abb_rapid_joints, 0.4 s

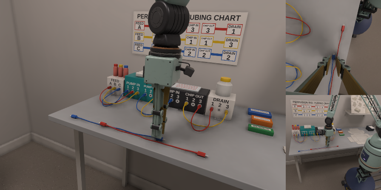R joints 27 40 130 -1 10 149, 548 -262 43, 0 0 -100, -8 100 0, 23. Torso joints 164. Base. Camera 358 259 343, 42 -85 -32, -89 -46 6
MoveAbsJ [26.8,40.5,129.8,-0.8,9.7,149.5], vmax, fine, tool0;
g_MoveTo 23.5;
Set_torso [163.7];
Set_base [0.0,0.0,0.0];

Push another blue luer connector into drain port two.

MoveAbsJ [26.6,42.6,129.2,-0.1,8.2,149.1], vmax, fine, tool0;
